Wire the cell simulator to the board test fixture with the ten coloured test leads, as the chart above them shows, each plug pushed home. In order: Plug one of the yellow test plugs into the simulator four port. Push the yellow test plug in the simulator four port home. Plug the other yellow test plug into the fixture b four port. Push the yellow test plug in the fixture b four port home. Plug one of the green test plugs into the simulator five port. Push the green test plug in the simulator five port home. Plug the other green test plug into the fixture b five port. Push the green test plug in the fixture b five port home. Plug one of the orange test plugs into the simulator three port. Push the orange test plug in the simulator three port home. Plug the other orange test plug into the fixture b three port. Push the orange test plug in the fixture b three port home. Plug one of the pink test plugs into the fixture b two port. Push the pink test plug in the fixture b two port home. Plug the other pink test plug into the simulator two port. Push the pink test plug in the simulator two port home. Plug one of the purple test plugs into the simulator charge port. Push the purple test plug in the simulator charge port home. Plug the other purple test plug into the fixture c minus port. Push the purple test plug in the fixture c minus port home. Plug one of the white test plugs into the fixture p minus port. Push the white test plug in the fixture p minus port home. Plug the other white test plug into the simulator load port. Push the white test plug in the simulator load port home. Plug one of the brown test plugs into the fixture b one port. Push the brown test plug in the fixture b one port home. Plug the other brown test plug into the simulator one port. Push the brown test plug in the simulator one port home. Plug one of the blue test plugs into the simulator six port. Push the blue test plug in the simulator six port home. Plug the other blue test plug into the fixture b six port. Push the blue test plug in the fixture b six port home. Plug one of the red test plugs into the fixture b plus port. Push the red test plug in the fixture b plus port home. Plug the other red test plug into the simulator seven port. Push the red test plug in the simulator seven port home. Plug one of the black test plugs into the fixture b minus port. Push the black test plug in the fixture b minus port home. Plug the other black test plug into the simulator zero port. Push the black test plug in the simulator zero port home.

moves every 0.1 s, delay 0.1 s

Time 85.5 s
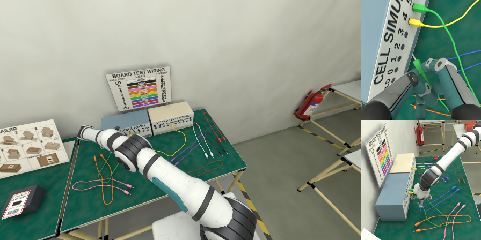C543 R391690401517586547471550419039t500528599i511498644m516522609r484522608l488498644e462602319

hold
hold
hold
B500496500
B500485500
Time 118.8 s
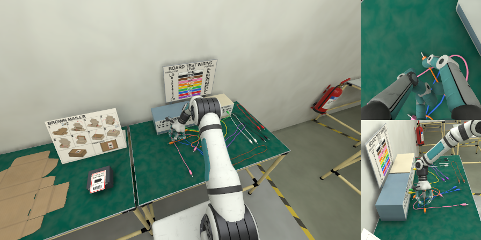C543 R484705420454587481580550533039t500528599i517494646m516522609r484522608l482495646e523587353

R501514500
R501507500
R501503499
hold
hold
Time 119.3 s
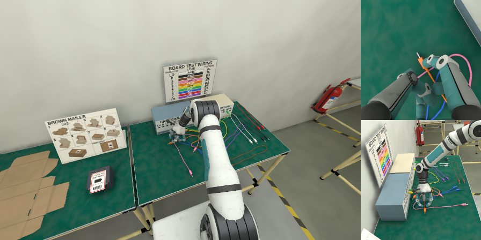C543 R484709421454587481580550533039t500528600i517494646m516522609r484522608l482495646e524590354

hold
R500500499
R500502499
R501507500
R501512501
R501515500
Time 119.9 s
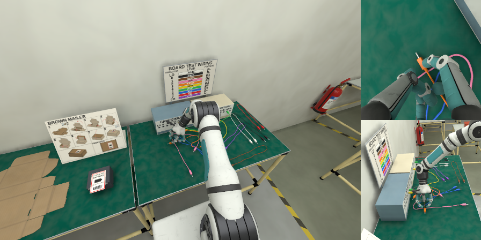C543 R484713421454587481580550533039t500528599i517494646m516522609r484522608l482495646e523593355

R501514500
R501509499
R500504499
hold
hold
